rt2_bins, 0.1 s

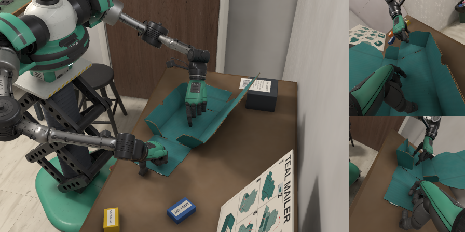R 552 -193 -3, 1 6 -100, 16 98 6, 25, tips 15 19 106, 17 75 107, 6 44 74, -10 40 66, -21 39 59. L 564 77 16, 1 0 -100, -34 94 0, 52, tips 14 -1 124, 14 -91 125, 6 -44 73, -9 -40 65, -21 -39 59. Base. Camera 1012 -870 861, -38 68 -63, 88 47 -2

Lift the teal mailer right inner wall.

0 128 128 128 128 128 128 171 128 128 128 128 128 128 128 128 128 128 128 128 128 128 128 128 128 128 128 128 128 121 128 128 128 128 128 128 128 128 128 128 128 128 128 128 128 128 128 128
